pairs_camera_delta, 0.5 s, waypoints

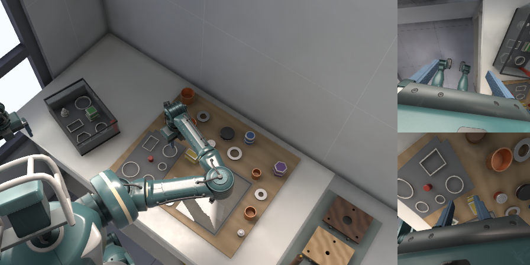R -80 32 1693, 0 49 87, 78 -54 31, 45. L -637 32 1536, -3 51 86, 81 -49 31, 110. Base. Camera 2386, 3 -51 -86

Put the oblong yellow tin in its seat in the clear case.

R: position x=+55 y=+37 z=+13 rotation rx=-1.0 ry=-8.4 rz=-11.4 | L: position x=+0 y=+0 z=+0 | base forward=+0 left=+0 turn_left=+0.0
